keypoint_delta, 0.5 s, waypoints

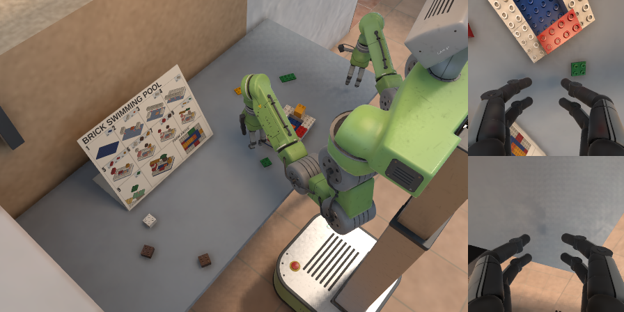R 477 1178 1185, 0 100 0, 34 0 94, 50, tips 19 -33 147, 18 33 147, -18 33 147, -18 -33 146. L 69 1178 888, 0 100 0, 33 0 -94, 45, tips 19 31 146, 18 -31 147, -18 -30 147, -18 31 146. Base. Camera 1249, 0 82 57, 100 0 0

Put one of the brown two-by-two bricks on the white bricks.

R498501501502500500500500500t500499501i500499500m500500500r500500500 L498501501502500496499500505t500500500i500500500m500500500r500500500 B470486532
